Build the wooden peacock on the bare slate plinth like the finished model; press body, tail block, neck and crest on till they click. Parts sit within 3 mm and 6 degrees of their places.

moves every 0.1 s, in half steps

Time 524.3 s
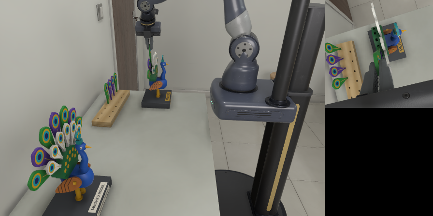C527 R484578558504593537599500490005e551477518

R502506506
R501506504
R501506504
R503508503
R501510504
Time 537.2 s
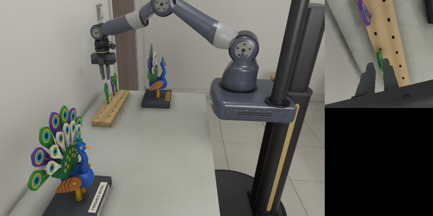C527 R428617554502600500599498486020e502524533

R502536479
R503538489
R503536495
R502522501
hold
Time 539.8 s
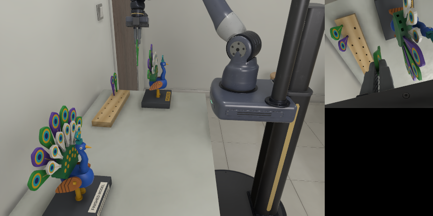C527 R470576583498596471599499490005e534496548

R589462552488500502500
R579484539490500501500
R556512519492500500500
R529532500
R510528493
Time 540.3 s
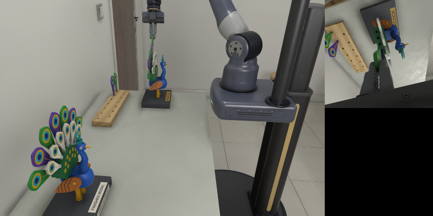C527 R487575592496593463599500490005e543493553

R503510495500498500500
hold
R502498499500500500500
R502500499
R501504496
R500510494
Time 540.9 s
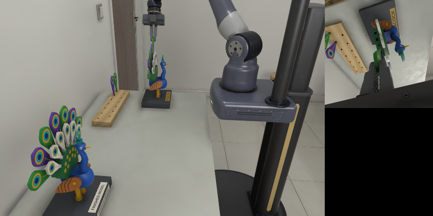C527 R487576591496593463600500490005e543493553

R500510494
R501508496
R501506496
R501506496
R501508496
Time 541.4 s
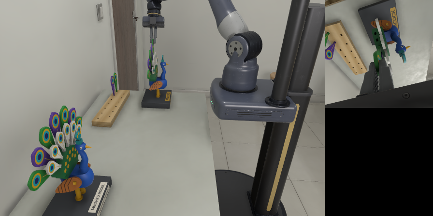C527 R487579590496593463600500490005e542493553

R503510495
R502512493
R501514491
R500516492
R500516494
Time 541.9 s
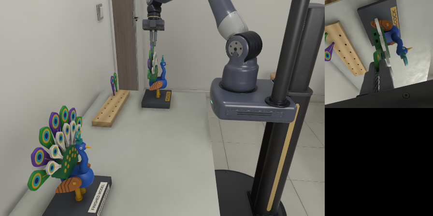C527 R487583588496593463600500490005e542494553

R502512493
R501506496
R501502498
hold
hold
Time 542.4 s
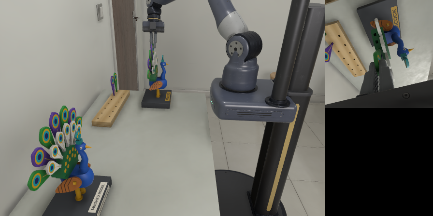C527 R487584588496593463600500490005e541494553

hold
R501502498500500500510
R501502498500500500505
hold
hold
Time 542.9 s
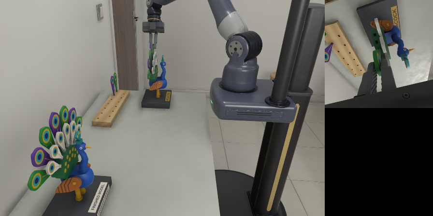C527 R487585587496593463600500490010e541494553

R501488504
R502466512
R502448520
R501442523502500499500
R484456515504500499500
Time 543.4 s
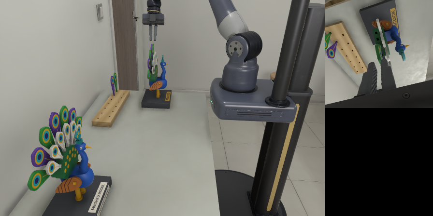C527 R486574592496593464600500490010e543493553

R457486503508500498500
R429518492514500498500
R409544484520502496500
R399560476526502496500
R398568475530502495500
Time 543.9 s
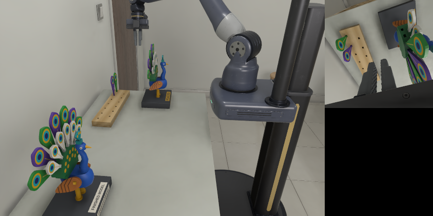C527 R464584588499598480599498489010e531500551

R400570474530502497500
R401572476530502497500
R405576477530502497500
R408580478529502498500
R422578484524500497500
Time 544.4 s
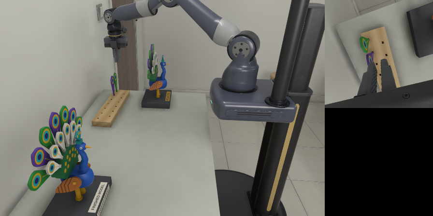C527 R438604582503600506599498487010e511516544

R445574490518500499500
R469554495511500501500
R487526498
R498506501502500499500
hold
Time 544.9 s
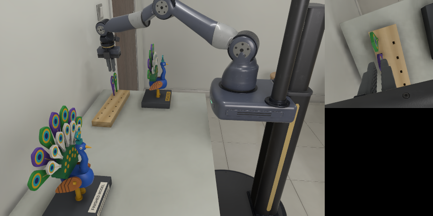C527 R432614581504599514599497487010e504528542

hold
R501510491501500502510
R501520483
R501530481
R500538485498500501500
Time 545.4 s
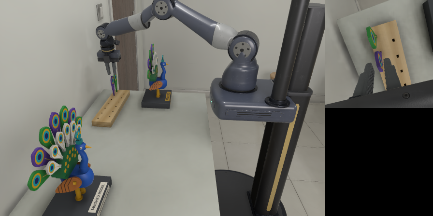C527 R432619578504599514599498487020e503529541

R500542494
R502536501
R503522503
hold
hold
hold
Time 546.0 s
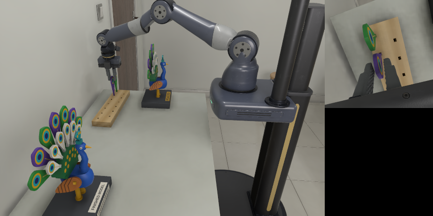C527 R432626578504599513599498487020e502533542

R502498499500500500486
hold
hold
hold
hold
hold
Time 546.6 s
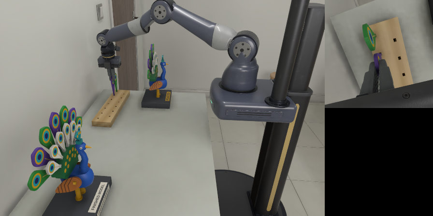C527 R432626577504599513599498486005e502533542

R502484499
R502462499
R507442504498500501500
R520434511492500500500
R542430523482500503500
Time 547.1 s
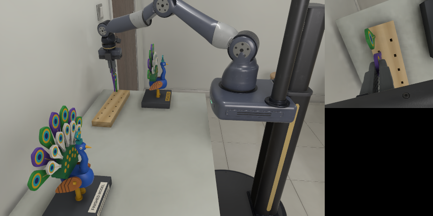C527 R435613579503600509599498487005e505526542

R565432537474500504500
R584434548468500504500
R590440548462498505500
R594444549460498506500
R597446550459498504500
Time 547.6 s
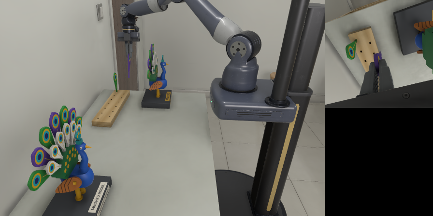C527 R457597592498597477599499488005e520513555

R597450550459498504500
R599450549460498506500
R597454546464498505500
R596460542468500504500
R582474529476500503500
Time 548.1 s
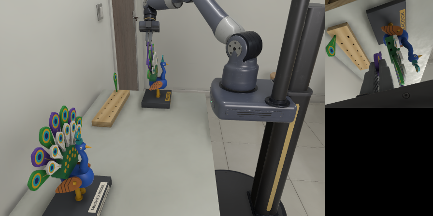C527 R483585605494584446599500490005e534514570

R558492512484500503500
R532504496492498500500
R513504496
hold
hold
hold
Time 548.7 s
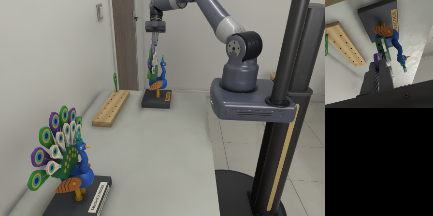C527 R489585606494581442600500491005e538514573

hold
R501500498
hold
hold
R501498498
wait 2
R502504493
R503510489
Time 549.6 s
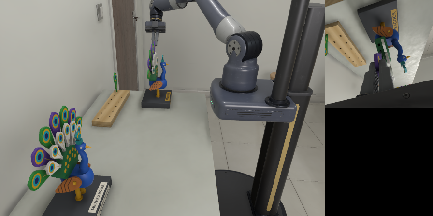C527 R489586605494581442600500491005e538514573

R503510489
R501506491
R500504494
R502504493
R501506491
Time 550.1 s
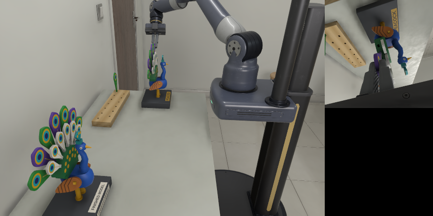C527 R489588603495581442600500491005e538513572

R501506491
R499508490
R500510485
R499512484
R500510485
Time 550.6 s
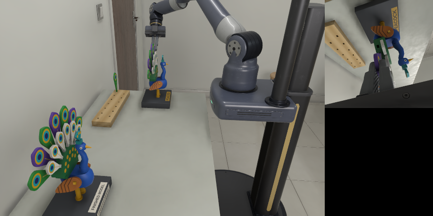C527 R488591600494581442600500491005e538512571

R501508489
R500504494
R501502496
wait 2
R501502496500500500505
hold
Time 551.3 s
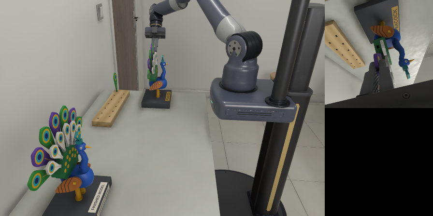C527 R488592599494581442600500491005e538511570

hold
R501500498
R502488506
R504470520
R503454530
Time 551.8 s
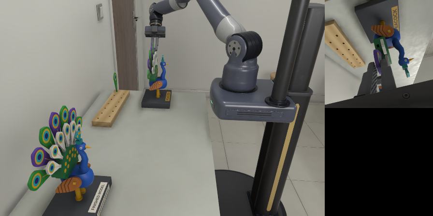C527 R488590601494581442600500491010e538512571

R500448535502500499500
R485460527508500500500
R461484510514502498500
R432510489524502495500
R409530475536500493500
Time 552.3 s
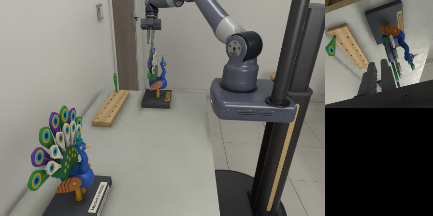C527 R480583605496587451599499490010e534514570

R399542470546500494500
R398548468550502493500
R398552468552502493500
R399554470555502494500
R401558470553502494500
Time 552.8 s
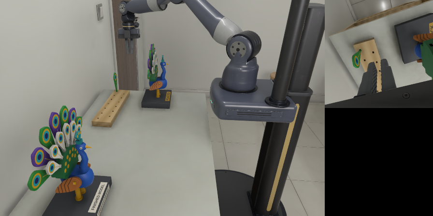C527 R453597597502600494599497488010e518515554

R405562470549500496500
R418564477543500495500
R442562486530502497500
R470546497518502499500
R490520501508500500500
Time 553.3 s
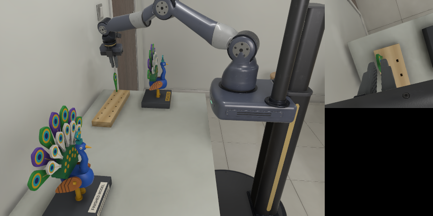C527 R434613592506596526599498486010e504530544

hold
hold
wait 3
R504498501
hold
hold
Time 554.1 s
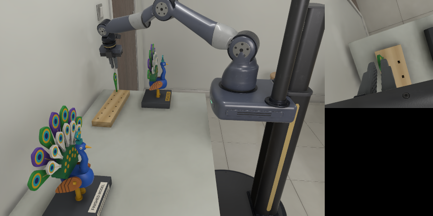C527 R434613592506596527599498486010e504530544

hold
R502510493500500500510
R500524485498500501500
R500536485
R502540493
R504544501
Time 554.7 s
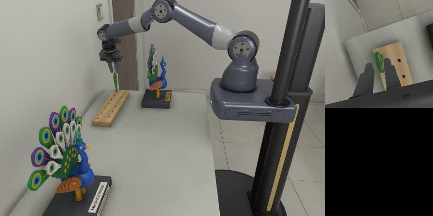C527 R434620590506596526599498486020e503533544

R504538507
R502522506
hold
R502498499501498502500
hold
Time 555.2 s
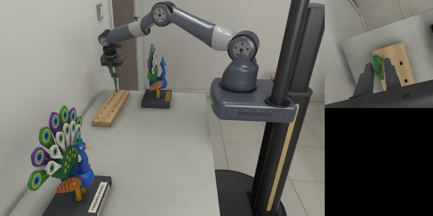C527 R434626591505596526599498486020e502535545

hold
R500498500500500500486
hold
hold
hold
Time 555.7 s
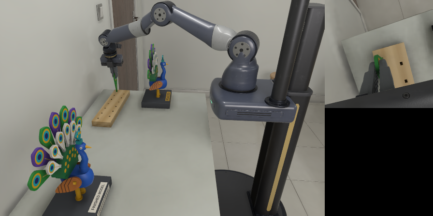C527 R434626591505596526599498487005e502535545

R502496499
R502482499
R502464499
R502448499
R502442499
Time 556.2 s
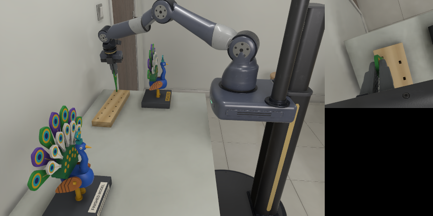C527 R434619591505596527599498487005e503532544

R502442499
R502452499
R502470501
R502490501
hold
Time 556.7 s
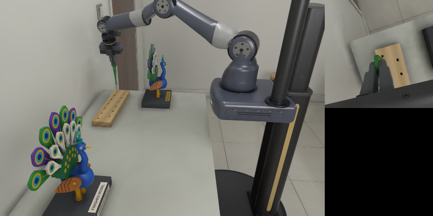C527 R434610591505596526599498487005e505527543

R502498499
hold
B495494500
B486484500
B476472499
B468463499
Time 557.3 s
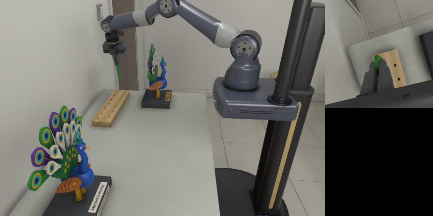C527 R440610597505596527599498487005e511527549

B464457499
B462455499
R500500500 B463457499
B466461499
B473469499
